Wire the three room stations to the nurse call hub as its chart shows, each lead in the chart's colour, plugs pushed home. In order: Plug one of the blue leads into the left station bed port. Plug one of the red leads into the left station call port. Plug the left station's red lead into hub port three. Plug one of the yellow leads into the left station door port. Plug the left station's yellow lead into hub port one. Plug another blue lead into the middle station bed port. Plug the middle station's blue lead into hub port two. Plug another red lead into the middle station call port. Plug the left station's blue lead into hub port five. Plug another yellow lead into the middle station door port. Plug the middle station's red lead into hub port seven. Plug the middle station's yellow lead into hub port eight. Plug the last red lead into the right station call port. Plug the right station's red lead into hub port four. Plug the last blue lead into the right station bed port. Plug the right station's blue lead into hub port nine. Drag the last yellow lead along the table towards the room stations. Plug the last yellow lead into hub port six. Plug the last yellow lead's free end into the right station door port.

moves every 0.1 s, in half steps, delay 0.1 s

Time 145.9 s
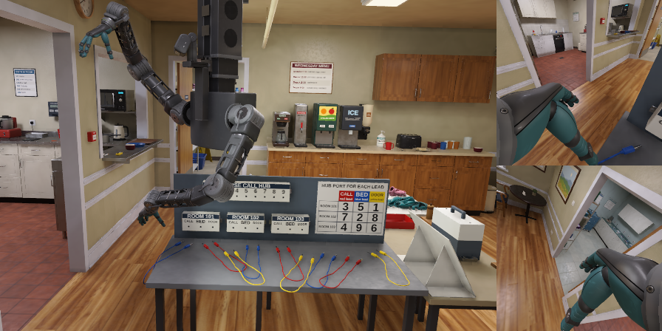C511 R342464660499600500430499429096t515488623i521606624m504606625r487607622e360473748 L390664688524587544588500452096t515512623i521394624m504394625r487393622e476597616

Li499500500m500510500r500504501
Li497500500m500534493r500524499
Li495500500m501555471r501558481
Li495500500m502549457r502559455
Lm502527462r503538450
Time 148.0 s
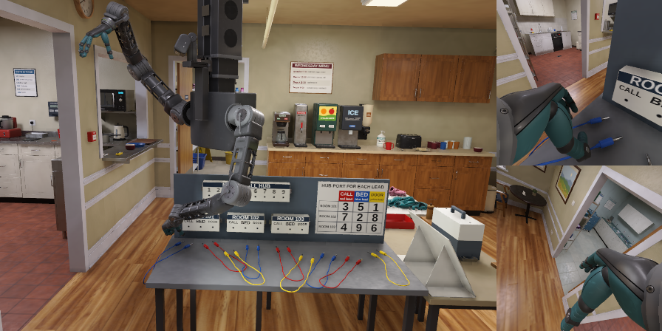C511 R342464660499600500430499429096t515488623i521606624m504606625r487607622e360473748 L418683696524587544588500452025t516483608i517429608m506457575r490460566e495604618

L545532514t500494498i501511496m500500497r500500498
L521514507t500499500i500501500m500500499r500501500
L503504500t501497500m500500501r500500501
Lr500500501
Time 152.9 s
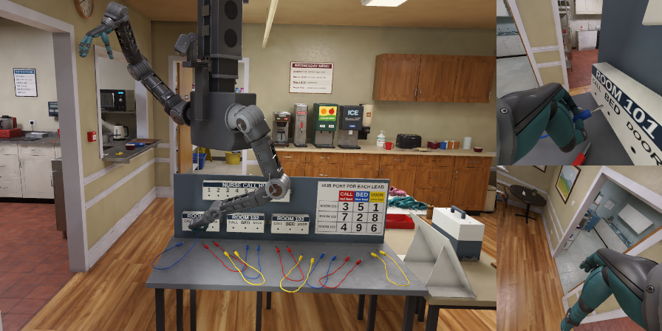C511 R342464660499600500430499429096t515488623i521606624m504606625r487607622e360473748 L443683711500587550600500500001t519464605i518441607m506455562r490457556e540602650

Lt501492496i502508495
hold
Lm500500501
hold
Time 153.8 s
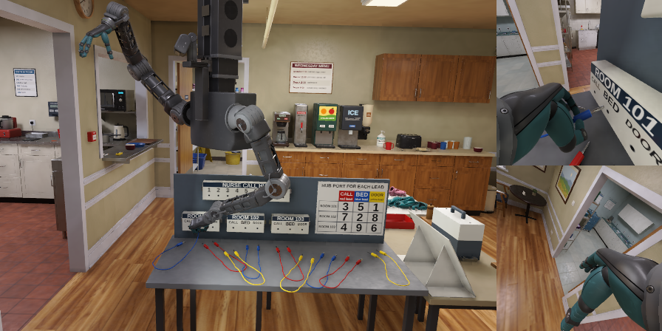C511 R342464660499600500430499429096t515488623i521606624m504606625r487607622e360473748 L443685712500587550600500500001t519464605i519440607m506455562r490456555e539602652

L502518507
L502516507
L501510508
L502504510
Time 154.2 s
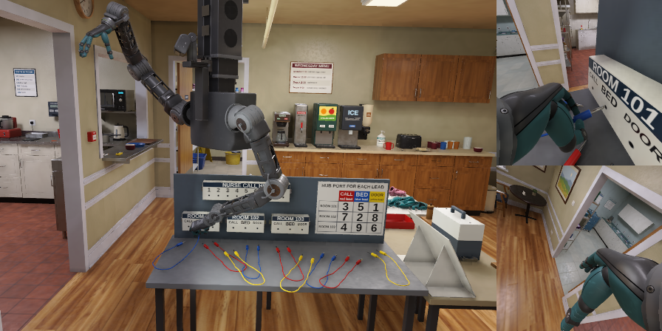C511 R342464660499600500430499429096t515488623i521606624m504606625r487607622e360473748 L444689713500587550600500500001t519464605i519440607m506455562r490456555e538603653

L501500511
L501500508
L501492506
L500484503
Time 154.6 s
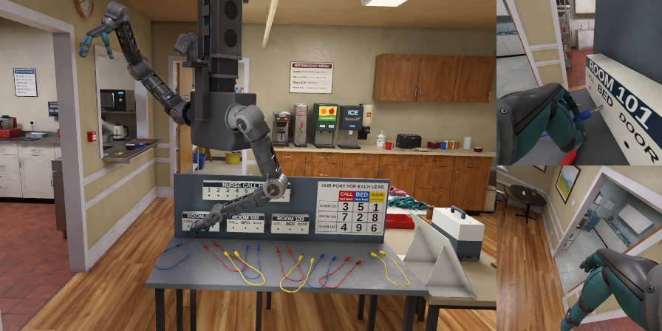C511 R342464660499600500430499429096t515488623i521606624m504606625r487607622e360473748 L444689715500587550600500500001t519464605i519440607m506455562r490456555e537603655

L500478503
L499480504t501491496i501510494r500501501
L500486503t501492497i501510495
hold
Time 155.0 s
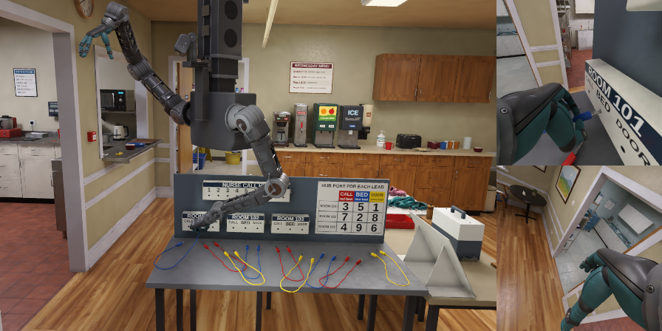C511 R342464660499600500430499429096t515488623i521606624m504606625r487607622e360473748 L444685716500587550600500500002t518464606i518440607m506455562r490456555e539602656

L500498500t502491496i502509495
hold
hold
hold
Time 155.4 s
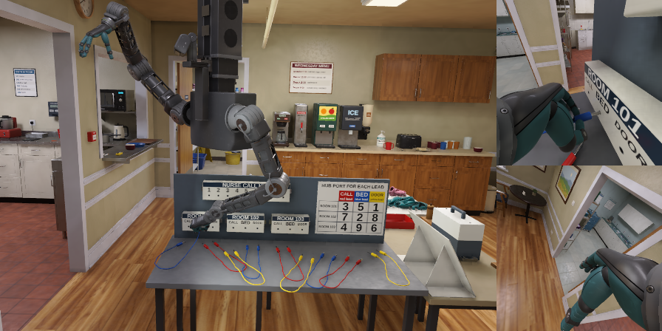C511 R342464660499600500430499429096t515488623i521606624m504606625r487607622e360473748 L444685716500587550600500500002t519464606i518440607m506455562r490457556e540602656

hold
L499498502
hold
hold
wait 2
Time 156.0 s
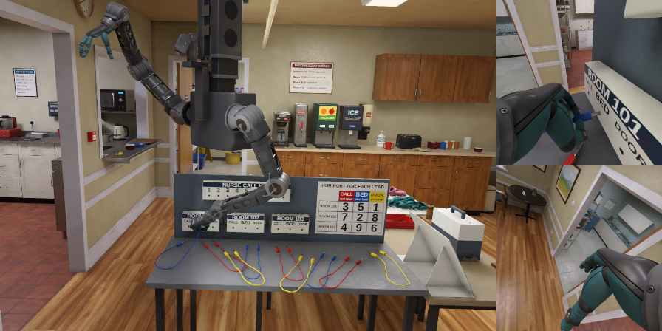C511 R342464660499600500430499429096t515488623i521606624m504606625r487607622e360473748 L444684716500587550600500500002t519464606i519440607m506455562r490457556e540602656

L502500504
L502500507
L501500508
L501500511t502489494i502511493
L500500516t502487493i503513492
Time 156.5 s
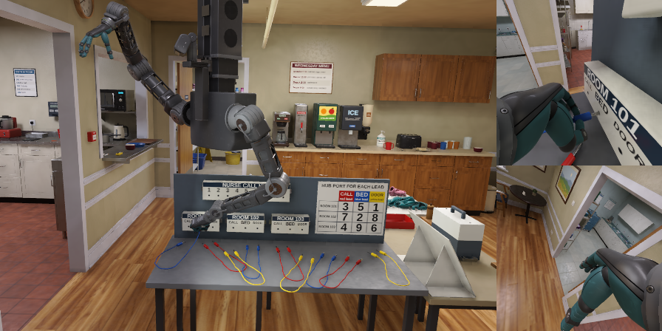C511 R342464660499600500430499429096t515488623i521606624m504606625r487607622e360473748 L444685716500587550600500500002t519464606i519440607m506455562r490457556e540602656

L502498520t502485491i503515490
L504498524t503483490i502518488
L508498525t503481488i498520485
L503500521t505480488i503521485
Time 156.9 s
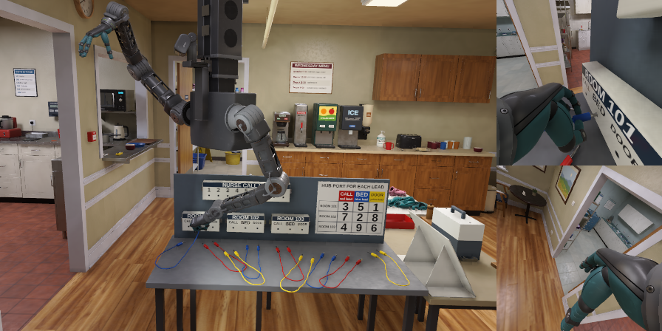C511 R342464660499600500430499429096t515488623i521606624m504606625r487607622e360473748 L444684719500587550600500500001t517464605i520439608m506455562r490457556e540601659

L504498524i505520486
L503498528
L503498531
L504498537
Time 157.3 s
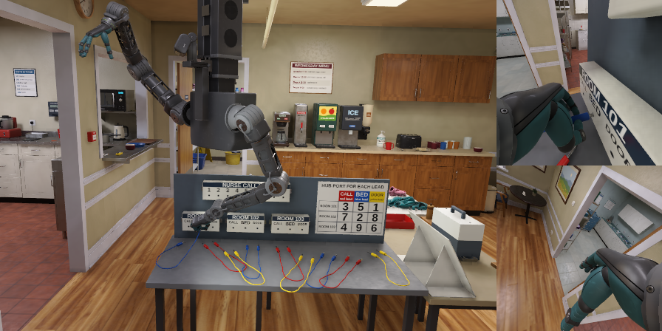C511 R342464659499600499430499429096t515488623i521606624m504606625r487607622e360473748 L444684720500587549600500500001t516464605i518439607m506455562r490457556e540601660

L503498534
L504498527
hold
hold
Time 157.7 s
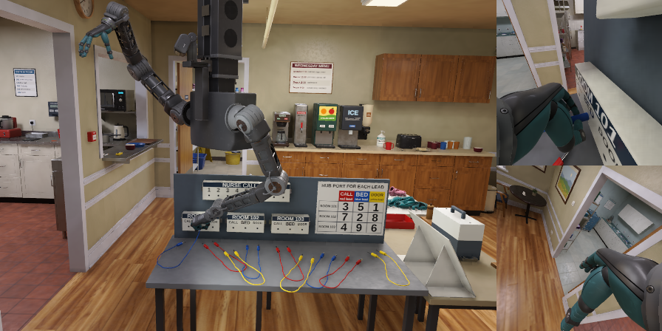C511 R342464659499600499430499429096t515488623i521606624m504606625r487607622e360473748 L444684723500587549600500500001t516463605i518439607m506455562r490457556e539601663

hold
Lt507481489
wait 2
L502500510t503490495i502511494
L499500502t499500500i500501500
L498500499t500502500i500498500
L500500497t500505502i500496500
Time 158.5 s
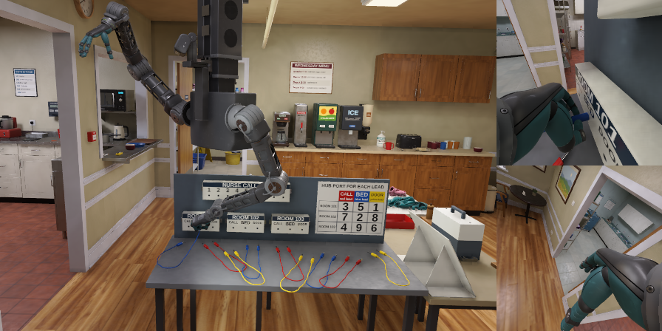C511 R342464660499600500430499429096t515488623i521606624m504606625r487607622e360473748 L444684722500587550600500500001t516464605i518440608m506455562r490457556e539601662

Lt500504500i499496500
hold
Lt501502500m500501505r500502504
Lt501502500m500502507r500503506
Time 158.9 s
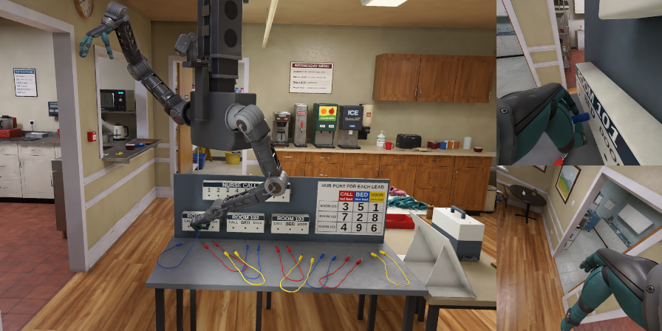C511 R342464660499600500430499429096t515488623i521606624m504606625r487607622e360473748 L444684722500587550600500500008t516468606i517435608m506455562r490457556e539601661

Lt501502501m500501508r500502507
Lt501502500m500500506r500501506
Lm500500505r500500504
Lm500500502
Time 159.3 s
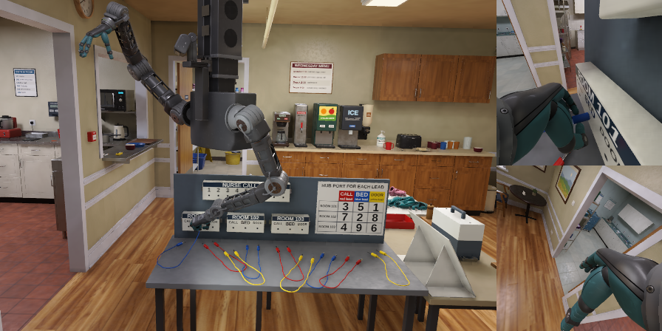C511 R342464660499600500430499429096t515488623i521606624m504606625r487607622e360473748 L444684722500587550600500500010t517471606i517435608m506456571r490460564e539601661

Lm500500502
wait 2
L500498497
L499496494
L500486490
L500478487t500503501i500497500
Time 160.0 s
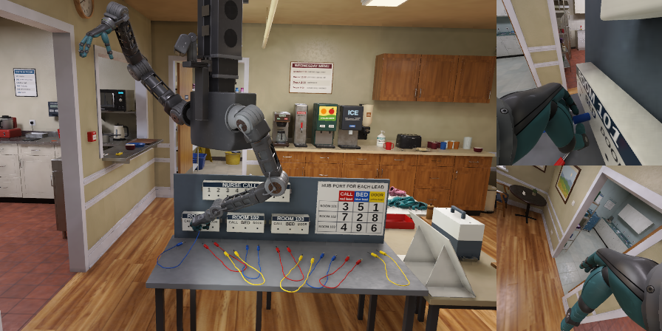C511 R342464660499600500430499429096t515488623i521606624m504606625r487607622e360473748 L444684722500587550600500500010t517471606i517435608m506457574r490460566e539601661

L503468477
L509464464500496500500
L518474456500482500500
L530490457500470500500
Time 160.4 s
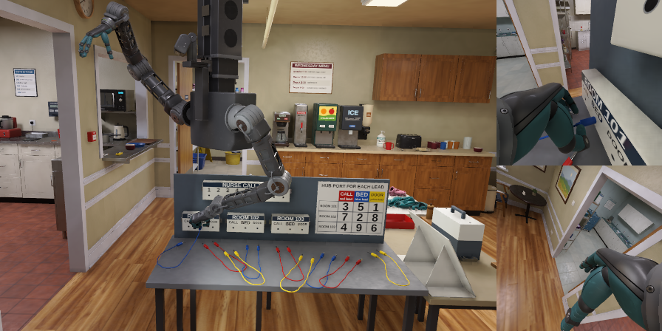C511 R342464660499600500430499429096t515488623i521606624m504606625r487607622e360473748 L444678717500587550600500500014t517474607i517432608m506456574r490460566e543600658

L537502461500464500500
L537506458500462500500
L538506456499462502500
L538506456499462502500
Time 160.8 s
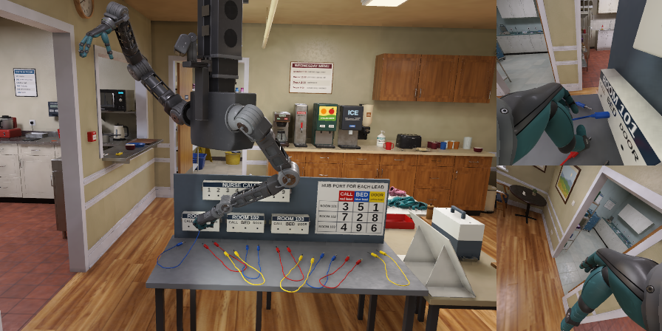C511 R342464660499600500430499429096t515488623i521606624m504606625r487607622e360473748 L451677708488586549597500523015t517474607i517432608m506456574r490460566e554590667

L540506458499462502500
L536506460500464500500
L526504475498476499500
L511504486
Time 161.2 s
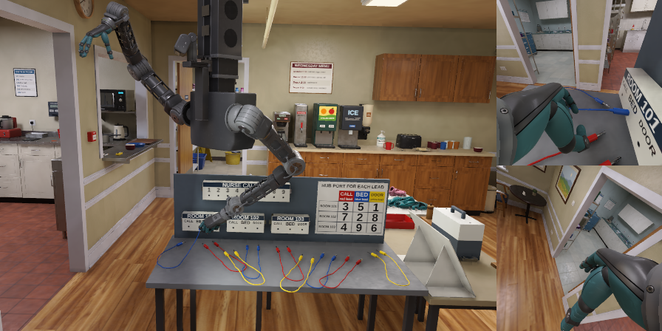C511 R342464660499600500430499429096t515488623i521606624m504606625r487607622e360473748 L458678699475586544588501547015t517474607i517432608m506456574r490460566e559579680

hold
hold
hold
hold
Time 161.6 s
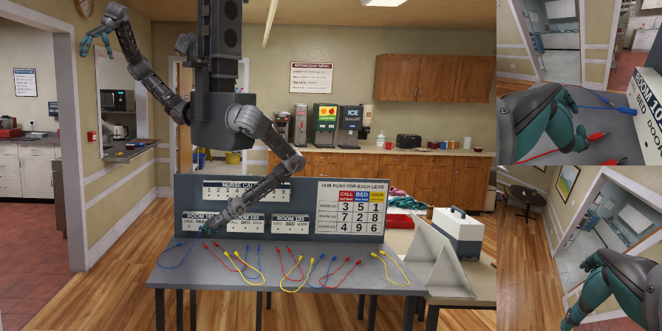C511 R342464660499600500430499429096t515488623i521606624m504606625r487607622e360473748 L459678697474587542586501551015t517474607i517432608m506456574r490460566e559578683

hold
L510512529500498500500
L518528554
L513542557
L497552532
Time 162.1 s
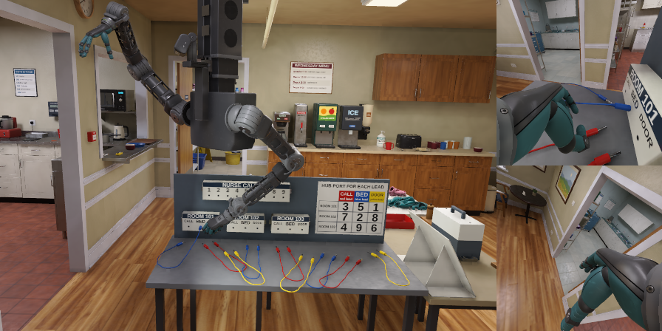C511 R342464660499600500430499429096t515488623i521606624m504606625r487607622e360473748 L461681703474587542585501552015t517474607i517432608m506456574r490460566e557576687

L484558510
L479560503
L473558496
L471554494
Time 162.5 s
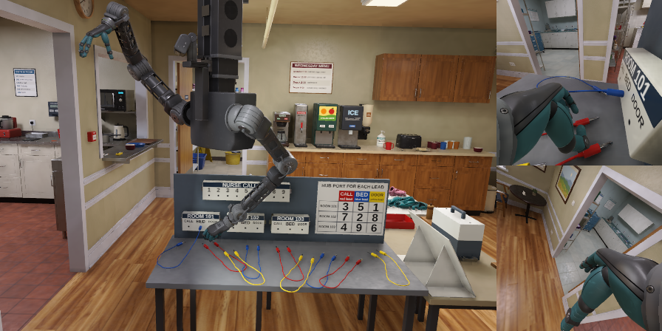C511 R342464660499600500430499429096t515488623i521606624m504606625r487607622e360473748 L459692707473587542585501552015t517474607i517432608m506456574r490460566e549583689

L478542495
L488532498
L496526499
L498524499
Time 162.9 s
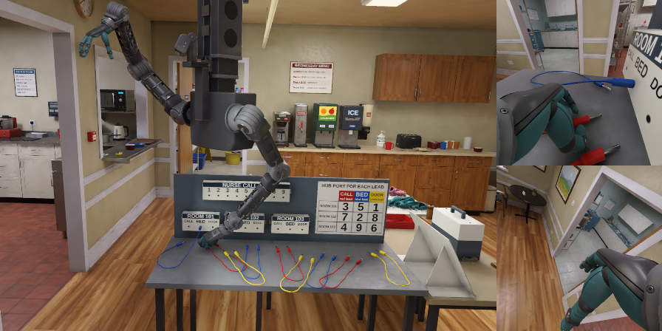C511 R342464660499600500430499429096t515488623i521606624m504606625r487607622e360473748 L455702706473587542585501552015t517474607i517432608m506456574r490460566e541590687

L498516499
hold
Lt499500500
hold
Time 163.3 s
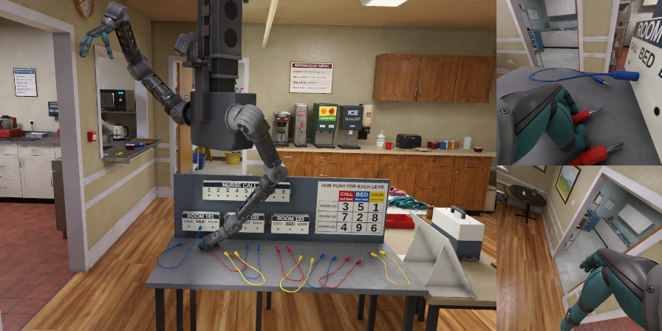C511 R342464660499600500430499429096t515488623i521606624m504606625r487607622e360473748 L454705706474587542585501552015t518474606i517432608m506456574r490460566e539591686

hold
L502500501t499496499i500504499m500500499
Lt500491497i501508497m500500497r500500497
L500498500t501484494i503515493
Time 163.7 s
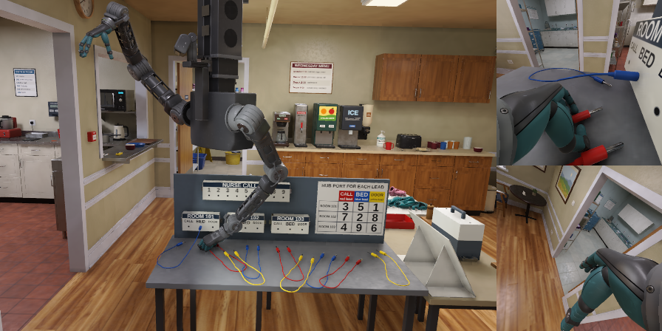C511 R342464660499600500430499429096t515488623i521606624m504606625r487607622e360473748 L455705706474587542585501552014t518473606i517432608m506456574r490460566e539591686

Lt503479491i504518490m500500497r500500497
Lt502485494i503513494m500500497r500500497
Lt501489495i502510496m500500497
Lt500494497i500507497m500500497r500500497
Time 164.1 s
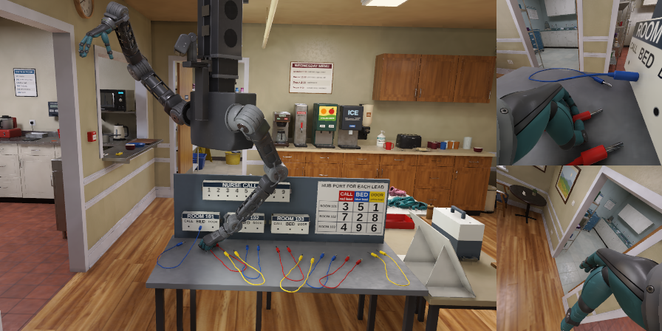C511 R342464660499600500430499429096t515488623i521606624m504606625r487607622e360473748 L455704706474587542585501552001t519464605i520439606m506456570r490460562e539591686

Lt500495496i495505497m500500497r500499497
Li499506497m500500497
Lt501492497i501509497m500500497r500499498
L500498500
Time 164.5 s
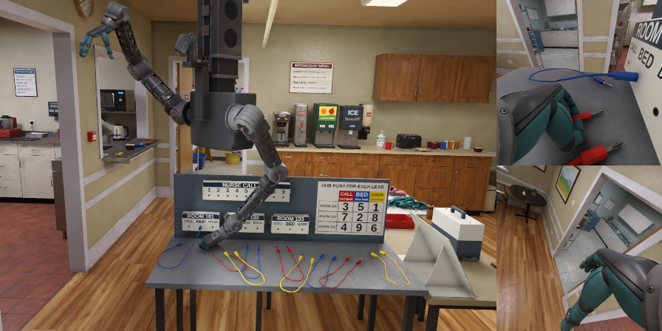C511 R342464660499600500430499429096t515488623i521606624m504606625r487607622e360473748 L455704706474587542585501552001t518464604i518439606m506456565r490459558e539591686

L502482501i502510496m500499498r500499498
L506466502
L519450505t500491496i502510495m500499499r500499499
L529442506
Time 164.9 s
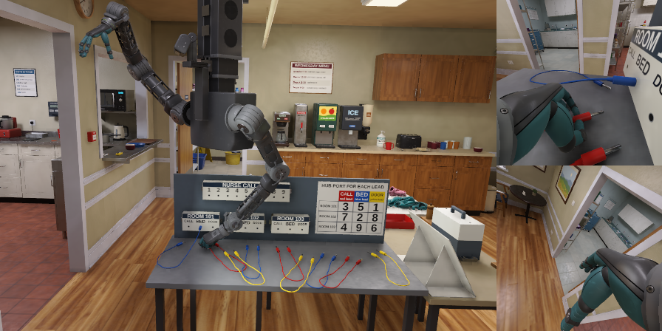C511 R342464660499600500430499429096t515488623i521606624m504606625r487607622e360473748 L455701706474587542585501552001t518464605i519440607m506456563r490458556e542589687

L535434505500498500500
L526430503500500500500
L499430502500508500500
L466436500499516502500
